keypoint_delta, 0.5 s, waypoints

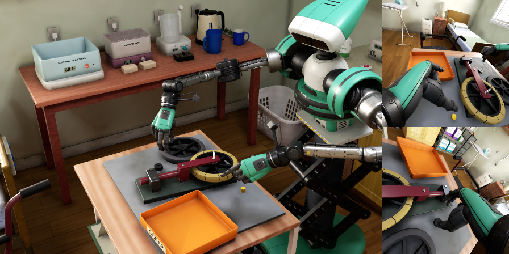R -104 909 1430, 0 100 -1, -34 -1 -94, 49, tips 14 15 125, 24 79 126, 6 79 126, -10 40 66, -22 39 59. L 140 888 1229, -42 67 61, 83 0 56, 70, tips 15 12 123, 15 -102 125, 6 -44 74, -10 -40 66, -22 -39 59. Base. Camera 1053, -1 50 86, 100 2 0

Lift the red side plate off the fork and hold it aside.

R600492454461499508545499495t500500500i500500500m500500500r500500499l501501499 L500500500504500502497500497t500500500i500497498m500500500r500500499l500500500 B500500500
